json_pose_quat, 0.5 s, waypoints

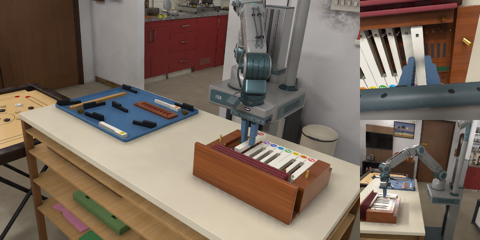R 577 330 114, -5 0 -100, -1 -100 0, 16. Base. Camera 1388 765 551, -69 -60 -39, -67 74 4
{"arm": {"position": [0.577, 0.330, 0.114], "rotation": [0.002, 1.000, -0.007, -0.026], "gripper": 0.016}, "base": [0.000, 0.000, 0.000]}

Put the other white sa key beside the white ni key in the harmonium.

{"arm": {"position": [0.577, 0.331, 0.101], "rotation": [0.003, 1.000, -0.006, -0.024], "gripper": 0.000}}
